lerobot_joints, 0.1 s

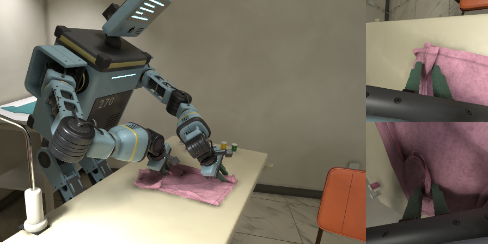R joints 91 42 -96 117 -107 41 -106, 385 -36 790, 0 62 -78, -1 -78 -62, 20. L joints 95 -15 -95 40 37 -96 54, 610 25 788, 36 58 -73, 1 -78 -62, 20. Torso joints 412. Base. Camera 857 -1044 1303, -36 89 -27, 92 39 5
{"right_j1.pos": 90.8, "right_j2.pos": 42.2, "right_j3.pos": -96.4, "right_j4.pos": 117.1, "right_j5.pos": -107.2, "right_j6.pos": 40.9, "right_j7.pos": -106.5, "right_grip.pos": 18, "left_j1.pos": 94.7, "left_j2.pos": -14.7, "left_j3.pos": -95.0, "left_j4.pos": 40.3, "left_j5.pos": 37.4, "left_j6.pos": -95.6, "left_j7.pos": 54.3, "left_grip.pos": 19, "t1.pos": 412.1, "forward.pos": 0.0, "left.pos": 0.0, "turn_left.pos": 0.0}

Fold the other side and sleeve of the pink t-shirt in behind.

{"right_j1.pos": 92.3, "right_j2.pos": 41.7, "right_j3.pos": -96.9, "right_j4.pos": 117.7, "right_j5.pos": -108.3, "right_j6.pos": 45.0, "right_j7.pos": -103.9, "right_grip.pos": 18, "left_j1.pos": 94.8, "left_j2.pos": -14.1, "left_j3.pos": -93.1, "left_j4.pos": 41.6, "left_j5.pos": 38.2, "left_j6.pos": -94.5, "left_j7.pos": 55.1, "left_grip.pos": 19, "t1.pos": 412.1, "forward.pos": 0.0, "left.pos": 0.0, "turn_left.pos": 0.0}
